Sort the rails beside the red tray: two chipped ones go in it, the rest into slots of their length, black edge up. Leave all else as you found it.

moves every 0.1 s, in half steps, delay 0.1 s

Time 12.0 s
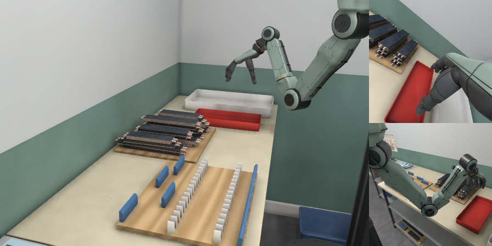C519 R574591688500600500407500537115t519487648i527625649m505626650r484626645e630600634

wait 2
Ri501500500m501500500r500488501
Ri502500500m502500500r500451492
Ri503500500m502500500r502430465
Rm502500500r503441438
Rr504473445
hold
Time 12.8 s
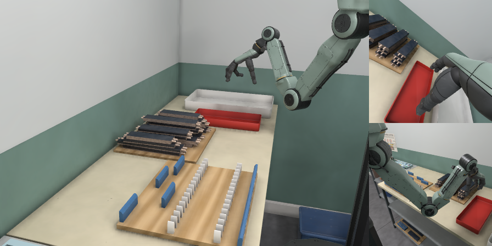C519 R574591688500600500407500537115t519487647i530625649m507626650r486554610e630600634

Rr500500491
hold
R500506500
R500520500e500518498
R500534500e500534500
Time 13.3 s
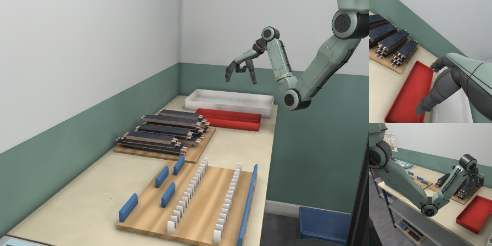C519 R574591688500600500407500537115t519487647i530625649m508626650r487548580e630601633

R500538500e500540502
R500532500e497538503
R500520500e497524503
hold
hold
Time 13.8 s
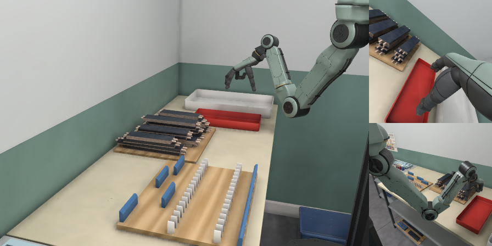C519 R574601688500600500407500537115t519487647i530625649m508626650r487548580e630610634

hold
hold
B500500501
B503500509
B508500523
R496502499 B514500537
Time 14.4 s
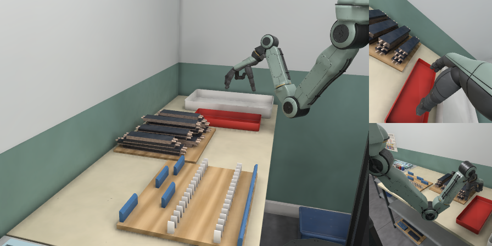C519 R573600687500600500407500536115t519487647i530625649m508626650r487548580e629610633

B517501545
R495502497 B517501547
B515501541
B511500530
R504498501 B505500515
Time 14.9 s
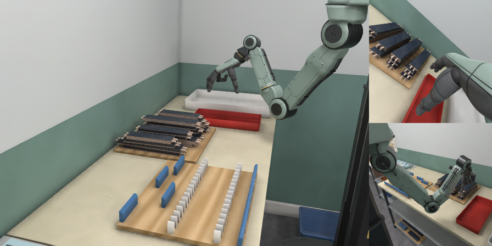C519 R548601671500600500402500521115t519487647i530625649m508626650r487548580e613610628

R505498505
hold
R502500500
hold
hold
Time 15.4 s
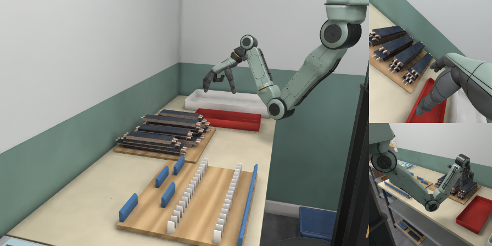C519 R545600669500600500402500518115t519487647i530625649m508626650r487548580e611610627

hold
hold
R492506500502492500500t500502501i500495501m500498500
R480514499504482501500t500506501i500492501m500494500
R461522499506468499500t500509501i500490500m500491500
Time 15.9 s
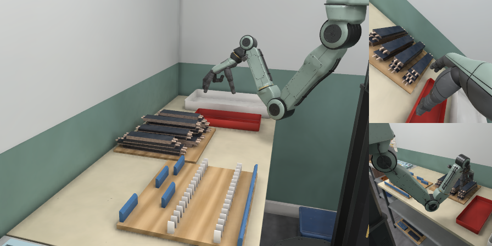C519 R544601669500600501401500516115t519487648i530624650m508625650r487548580e611610627

R444528501508454500500t500511501i500490500m500490500
R428538501510438500500t500509501i500490500m500489500
R417542502514428503500t500506500i500495500m500489500
R417542502513430507500t500504499i500496500m500490500
R421542501510434509500t500503498i500496500m500495500
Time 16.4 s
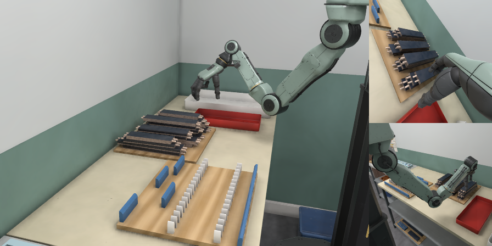C519 R528610669498600509406501467088t520502651i530608650m508609650r487548580e603604630

R430538501508438508500t500506499m500497500
R438532501508444510500t500503500
R442530502508448510500t500504500
R448528504506454508500t500504500i500498500m500497500r500500499
R452524503504460507500t500501500i500499500m500499500r499500500
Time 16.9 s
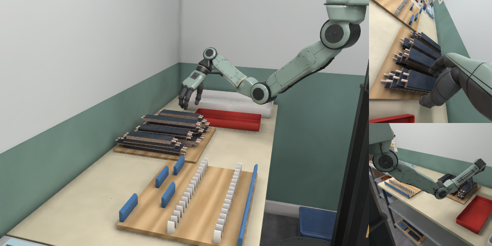C519 R508621670485598512439500421078t520507649i530604650m508604650r487548580e591593636

R456522502504462509500t500501500r499500500
R467516502502470507500m500501500r500500501
R477510503501480504500r501500500
R490504500501490502500
R498500500
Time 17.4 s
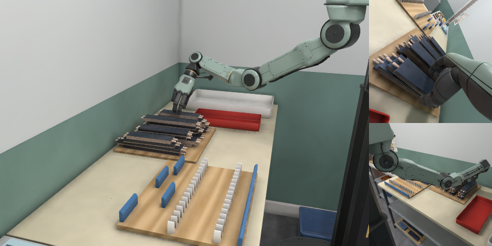C519 R497626671476597508465499406074t520509649i530603650m508603650r486548580e581579641

R500500500
R500500500500500500500
hold
hold
R501510496t500503500i501497500m500497500
R501520494500498500500t500505500i501496500m500495500
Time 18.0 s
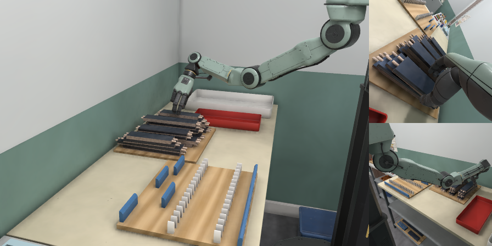C519 R496626670475597508468499405074t520509649i530603650m508603650r487548580e580578641

R501524496i500496500m500495500
R500520500t500504500i500495500m500495500
R500512500t500504500i500495500m500495500
Rt500504500i500495500m500495500
Rt500504500i500495500m500495500
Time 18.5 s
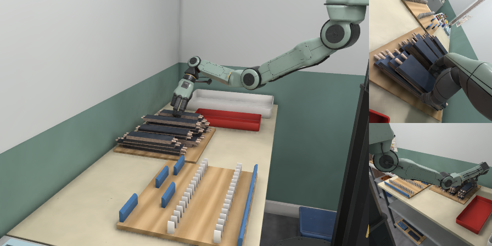C519 R497631670475597507469499405061t520515649i531596650m508596650r487548580e581579641

Rt500499500i500495500m500499500
Rt500504500i500498500m500498500
R502500500t500511499i499496500m500496499r500500497
Rt501519498i499493499m500492498r500500496
R500498500i499492499
R500492500t501519497i499489498m500489497r500500497
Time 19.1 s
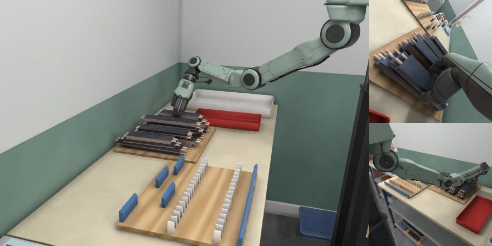C519 R497631670475597507469499405056t520518649i530593650m508593650r487549577e581579641

R500486500r500500497
R506484501500504500500r500500497
R515484506500508500500m500490498r500500497
R533488510500518500500i500491499r500501497
R550494514500528500500
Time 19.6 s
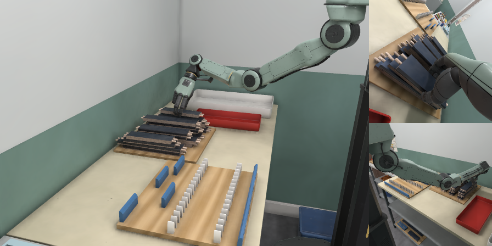C519 R498628670476597508466499406055t520518649i530592650m508592650r487549572e582581640

R564498518500534500500r500501497
R571498521500538500500
R572500524500540500500
R582504528500546500500r499502499
R593506531500552500500
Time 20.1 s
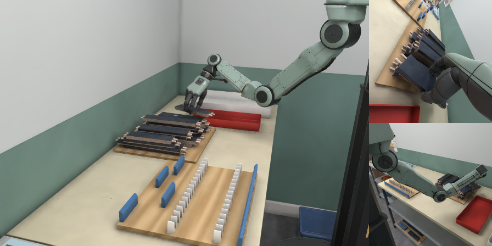C519 R516627676479597516437500422055t520518649i531592650m508592650r487550569e599599635

R603506533500556500500
R610506537500560500500
R612510538500564498500
R612514538500564498500
R610516537500562498500
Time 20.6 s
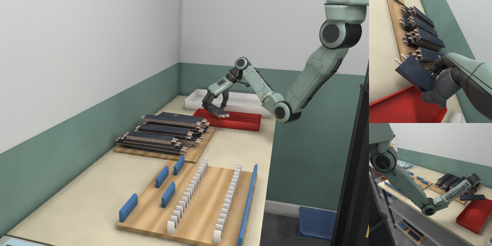C519 R545629686491597524405499468055t520518649i531592650m508592650r486552568e620614624

R606518538500560498500
R593520533500552498500
R574520526500542498500
R549522520500528498500
R526524512500516498500
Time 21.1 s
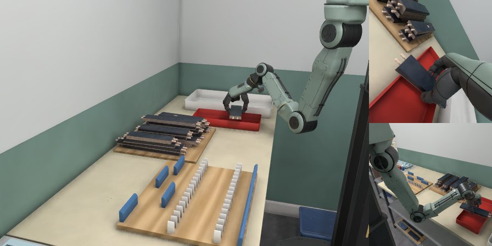C519 R573634695504597525402499520055t520518649i531592650m508592650r486552568e633621612

R513520505
R504514501502502499500
R500508500
R498502500
hold
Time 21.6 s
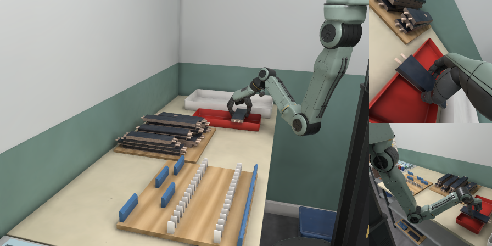C519 R577639697506596525404499528055t520518649i531592650m508592650r486552568e635622609

hold
Rt501518497r500500499
R502502499t500509499i499496499m500495499
R502500499498502500500t500500501i500501500m500500501r500500501
R502498500493502504500t500499500m500501500r500500501
R503496503489500512500i500501500
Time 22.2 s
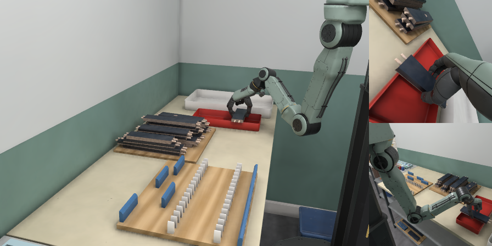C519 R577639696507597525404499528056t520517649i531593650m508593650r486552567e635622609

R505494503489498526500t500500499i500501500m500501499
R510494502493498537500t500499500i500502500m500502500
R516496500495498544500t500496500i500505500m500506500r500499501
R517500498497496545500m500505500r500498505
R511500498499498529500t500498500m500503500r501497508
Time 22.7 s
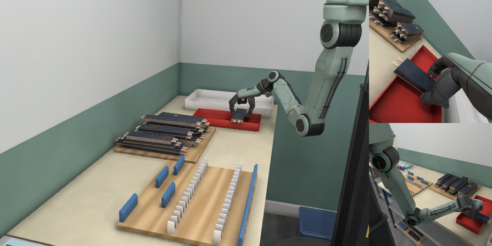C519 R578638697480596517407476527062t520515649i531596650m508596650r486551568e640623607

Rr501498508
Rt500501500r500499506
hold
R502502499500498502500t500502500i500498500m500498500r500500502
R509504498498496518500t500505500i500495500m500494500
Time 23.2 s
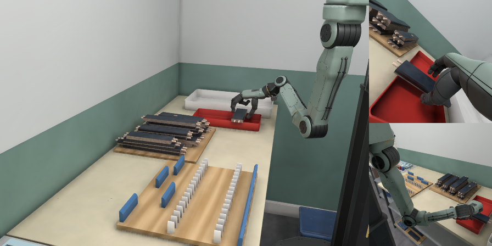C519 R579638696468593517410464527067t520513649i531599650m508599650r486548578e642623604

R515506496498496534500t500509500i500491500m500491500
R520510495503498540500t500511500i500490500m500494500
R520514495509500539500t500504500i500495500m500495500
R513516497510500535500t500503500i500496500m500496500
R504516499509500531500m500498500
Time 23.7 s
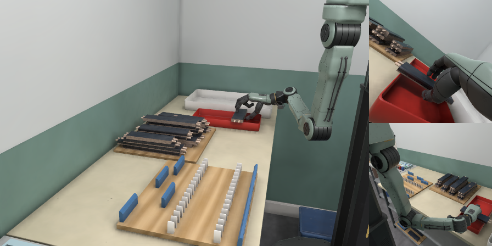C519 R582639695442580517424440523047t520524649i531588650m508591650r487548579e645624598

R496514501508500525500t500508499i499495499m500496499r500500498
R489510503506500518500t500501500i499500500m500499500r500500501
R486504505502500511500t499500500i500501500r500500501
R489496503t500498500
R494478501t500499500
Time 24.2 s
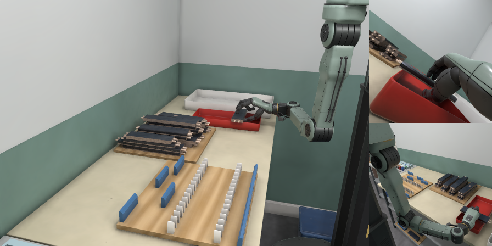C519 R580641696427564522439423519041t520526649i530586650m508587650r487548580e645625597

R496460501
R494452501
R489454502
R485460504501502496500
R480468507498500489500t500501500
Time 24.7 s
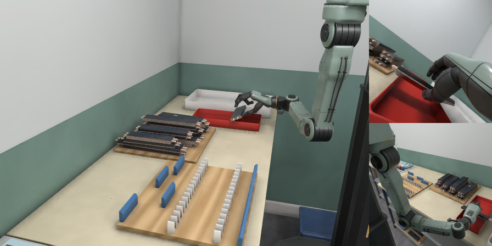C519 R578632696427565522438424519043t519525649i531587650m508587650r487548580e645625598

R476480506492498475500
R476492506487500460500
R476498506485500451500
R475498508484500447500
R473500510485500445500
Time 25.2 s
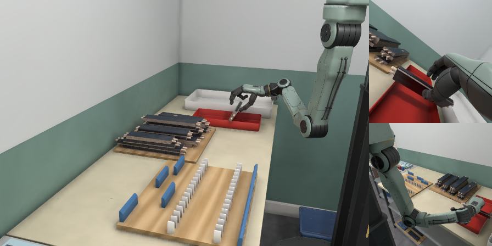C519 R572628698448584515419446524042t520525649i531587650m508587650r487548580e642623606

R471502509483500442500
R469504509483500442500
R475500508488500458500
R486498505494500476500
R496500501
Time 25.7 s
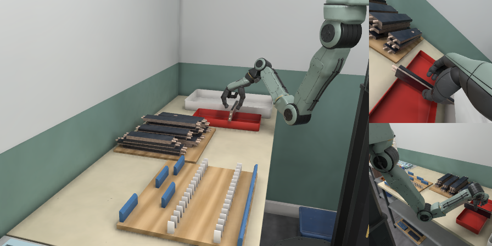C519 R567629700493600502404493529042t520526649i531587650m508587650r487548580e629615626

R498500500500500498500
R500500500
hold
hold
hold
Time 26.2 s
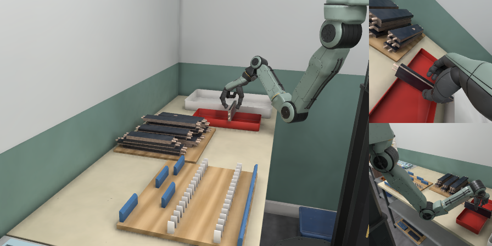C519 R566629700501600500404501529042t520526649i531587650m508587650r487548580e627614628

hold
hold
hold
hold
hold
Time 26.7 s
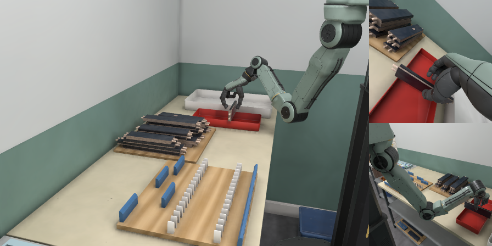C519 R566629700500600500404500529042t520526649i531587650m508587650r487548580e627614628

hold
hold
R511500497t500502500i500498500m500497500
R520498493t500506500i500494500m500494500
R514498493t500509500i500491500m500491500
Rt500511500i500490500m500489500
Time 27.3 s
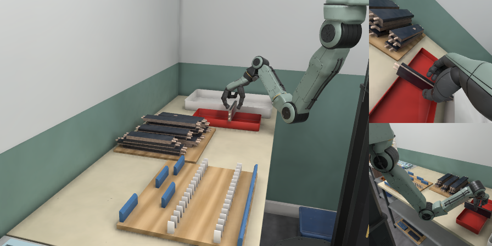C519 R568629699500600500404500529037t520528649i531584650m508584650r487548580e628615627

R500500500500498500500t500511500i500489500m500489500
Rt500501499i500499499m500498499
Rt501511496i499493498m499494497r500500498
Rt502523492i498489496m499489495r500500496
Rt503530488i498484495m499484493
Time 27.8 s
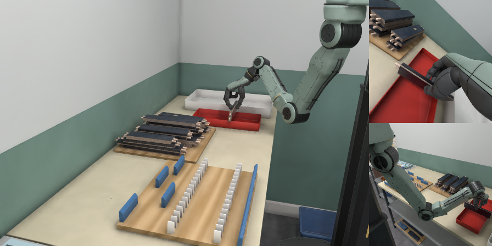C519 R569629699500600500404500528015t520540648i531573649m508573649r487548580e628615627

Rt503528489r500500496
Rr500500497
R500498500r500500497
R500494500r500500497
R500488498t502526490i497486495m499486494r500501497
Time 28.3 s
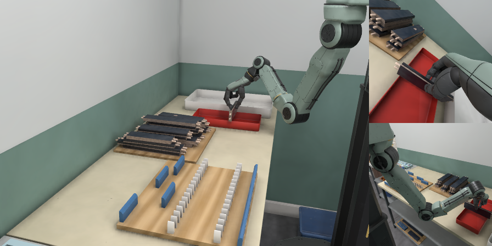C519 R569629699500600500404500528010t520543647i531572649m508572649r487548574e628615627

R499486487
R494486474500498500500t502525490r500501497
R488488450500496500500t502524491i498487495m499487494
R482492423500492500500t502523491r500501498
R477496400500488500500
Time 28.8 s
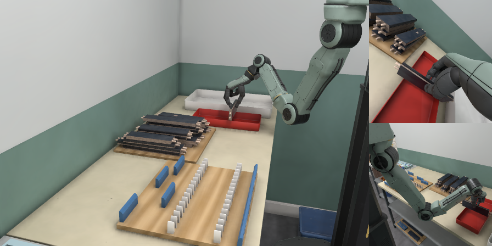C519 R568626693500600500404500527010t520543647i531572649m509572649r487550569e628616624

R474496387500486500500t502522492i498488496m499488495r499502499
R472498378498486500500
R472500378498484501500
R472500378498482501500
R471500376498482500500
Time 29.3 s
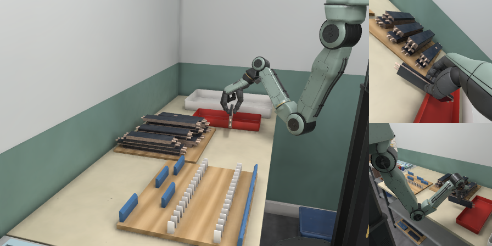C519 R560625662500600501401500514010t520542647i531572649m509572650r486552568e630622607

R471500376498480500500t502521493
R473500376498478500500i498489496
R473500376498478501500m499489495
R470498377498476501500t502520492
R470498377498474501500
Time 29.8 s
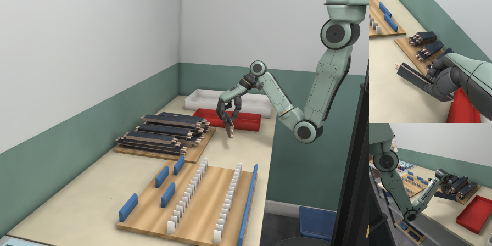C519 R553626628500600501400500495010t520542648i531571649m509571649r486552568e634624594

R471498376498474501500
R471498376498474500500
R471498376498472500500t502521492
R471498376496470501500
R470498377496470501500t502522492i498488496m499488494
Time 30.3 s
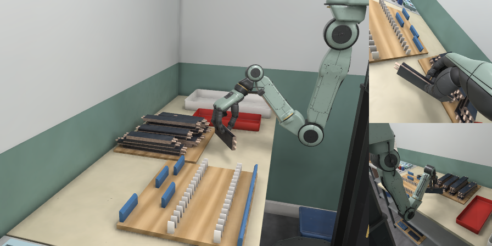C519 R544625593500600501404501471010t520542647i531571649m509571649r486552568e633625589

R470496377498470501500
R471496376498468501500
R471498376498466501500
R469498375498464501500
R469496375498464500500
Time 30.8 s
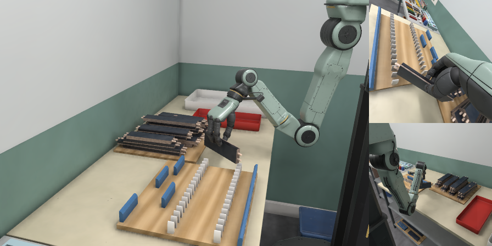C519 R537625559500600501417501444010t520542647i531571649m509571649r486552568e624623584

R469496375498464500500
R471496376496462501500
R471496376496460501500
R471496376498460501500
R470496379498460501500t502521493
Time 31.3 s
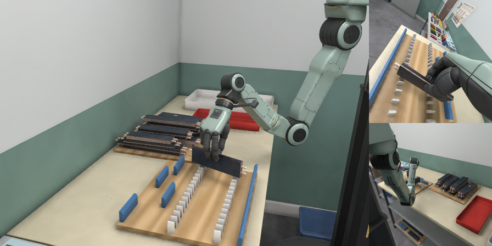C519 R529624525501600501443501418010t520542647i531571649m509571649r486552568e608617573

R474496395498464501500
R480496415498472501500
R484496440498480501500
R490496465496486501500t502521492i498490496m499489495
R496498485
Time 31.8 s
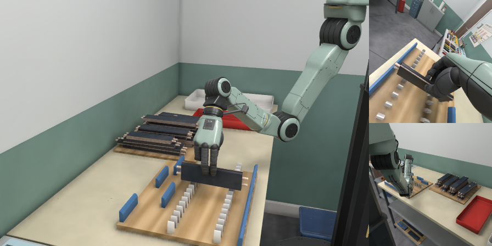C519 R523624499500600501470501405010t520542648i531571649m509571649r486552568e595608561

Rt502520493m499490495
R498498500
hold
hold
Rt502521492i498489496m499489495
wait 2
R500504498504500499500
